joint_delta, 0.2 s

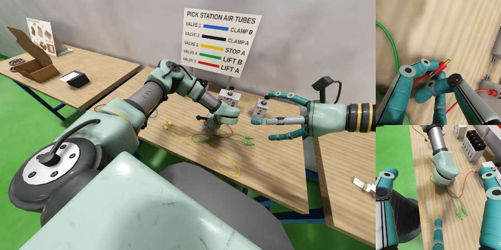R joints 60 34 -35 122 -116 95 -97, 437 -31 317, 9 81 -58, 83 -38 -40, 142, tips 0 -82 147, 71 41 147, -71 41 147. L joints 86 20 -117 95 -152 106 112, 539 198 27, 27 47 -84, 40 74 54, 19, tips 0 -29 101, 12 -1 145, -12 -1 145. Torso joints 430. Base. Head 33 52. Camera 91 40 608, 52 33 -79, 54 -84 0

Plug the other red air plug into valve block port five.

R500500500501500500501500 L549568500573490446436485t500500501i485501493m516501493 B500500500
